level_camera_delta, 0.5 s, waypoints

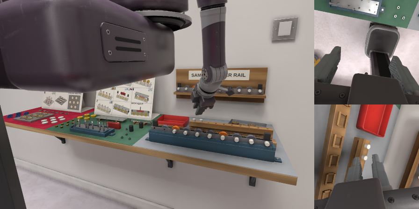R 165 203 719, -7 73 68, -14 -68 72, 22. L -305 15 715, 0 100 0, 91 0 -41, 94. Base. Camera 326, -1 24 97, 100 4 0

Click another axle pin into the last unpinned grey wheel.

R532520552527400426500 L500500500500500500500 B500500500
